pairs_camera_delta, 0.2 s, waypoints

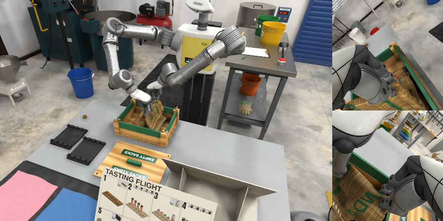R -107 8 1227, 4 82 58, 95 15 -29, 2, tips 16 37 134, 26 54 136, 8 56 136, -12 52 132. L -67 -64 1324, 5 81 58, 95 15 -29, 3, tips 17 -39 135, 26 -56 136, 10 -59 136, -12 -52 132. Base. Camera 918, 2 -80 -60

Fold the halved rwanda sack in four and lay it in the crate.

R: position x=-22 y=+6 z=+14 rotation rx=-0.1 ry=+0.5 rz=-1.5 grip=-1 thumb thumb_x=+7 thumb_y=+48 thumb_z=-27 index index_x=-9 index_y=-28 index_z=-15 middle middle_x=-3 middle_y=-17 middle_z=-10 ring ring_x=+0 ring_y=+0 ring_z=+0 | L: position x=-23 y=+6 z=+15 rotation rx=-0.4 ry=+0.6 rz=-0.9 grip=-3 thumb thumb_x=+7 thumb_y=-49 thumb_z=-28 index index_x=-7 index_y=+27 index_z=-15 middle middle_x=-4 middle_y=+16 middle_z=-9 ring ring_x=+0 ring_y=+1 ring_z=-1 | base forward=+0 left=+0 turn_left=+0.0
